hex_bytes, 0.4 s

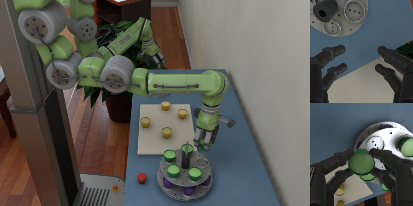R 184 766 836, 0 100 1, -50 1 -87, 25, tips 19 -20 146, 18 21 146, -18 22 146, -18 -20 146. L 2 808 1516, 24 94 24, -71 0 70, 54, tips 19 35 147, 18 -35 147, -18 -34 147, -18 34 147. Base. Camera 919, 0 58 82, 100 0 0

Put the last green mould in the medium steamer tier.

86198D8B97F07FC70EE9F8037DF80D80081D8078008278168007DE80A8068007F8800800800936800800800800800800800800800800800800800800800
